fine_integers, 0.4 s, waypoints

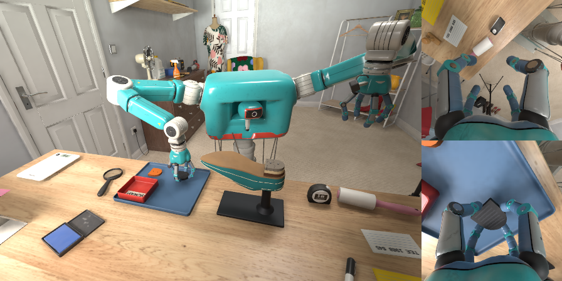R 350 -305 42, 0 -1 -100, 28 96 -1, 47, tips 0 -30 122, 28 0 122, 0 31 123, -29 0 123. L 463 275 311, 0 1 -100, -28 -96 -1, 70, tips 0 41 123, 42 0 123, 0 -42 123, -42 0 123. Base. Camera 1024 -155 543, -89 -3 -46, -1 100 -5
35050,-30462,4241,-4420,-31097,89,4730,0,-2982,12249,2770,0,12237,0,3088,12263,-2914,0,12258,46273,27492,31065,-31049,4369,41,6977,0,4140,12293,4177,0,12330,0,-4177,12331,-4177,0,12331,0,0,0

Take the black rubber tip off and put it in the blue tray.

35036,-30454,1806,-4310,-31088,-37,3240,0,-514,11086,-430,200,10537,-100,-411,10463,485,200,10358,46268,27552,31145,-31083,4155,44,6969,0,4223,12297,4185,0,12271,0,-4185,12271,-4185,0,12271,-33,0,0
